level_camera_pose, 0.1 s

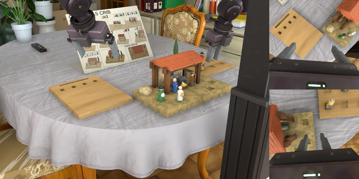R 312 365 1096, -15 97 22, 82 -1 57, 35. L -122 261 856, 18 85 50, 94 0 -34, 110. Base. Camera 1252, -1 42 91, 100 2 0
R578591524485597522582499557035 L470565464518585550594500466110 B500500500

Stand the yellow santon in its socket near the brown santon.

R577593538485597521582500558035
